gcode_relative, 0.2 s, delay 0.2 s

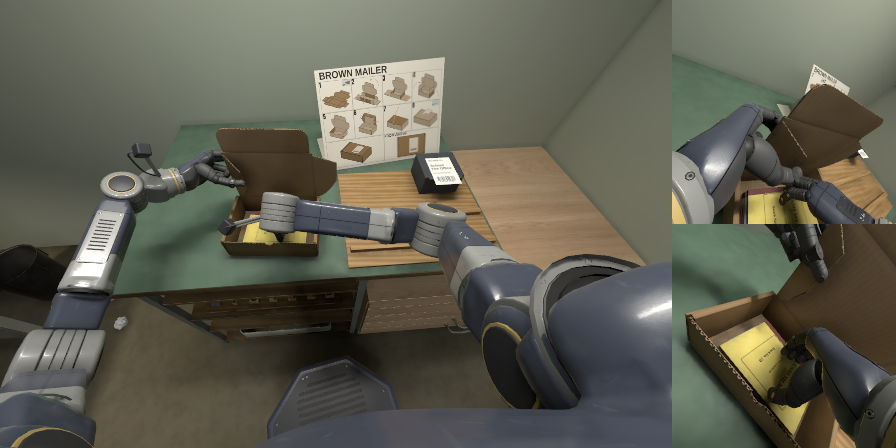R 514 41 865, 4 2 -100, 99 9 5, 57, tips 15 11 124, 21 83 125, 4 83 125, -12 84 121, -28 86 109. L 617 94 987, -16 -93 -34, -98 17 0, 55, tips 16 -5 124, 24 -75 126, 6 -75 125, -10 -41 64, -21 -39 58. Base. Head -14 54. Camera 100 -17 1419, 56 -14 -81, -25 -97 0

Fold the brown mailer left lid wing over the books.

T1 G91 G1 X0.0 Y0.0 Z0.0 A0.0 B0.0 C0.0 S56.2
T2 G91 G1 X-0.7 Y8.2 Z0.6 A0.0 B-0.1 C0.7 S48.8
T2 M100 (thumb) 0.0 -2.7 0.7
T2 M100 (ring) 0.0 0.1 -3.9
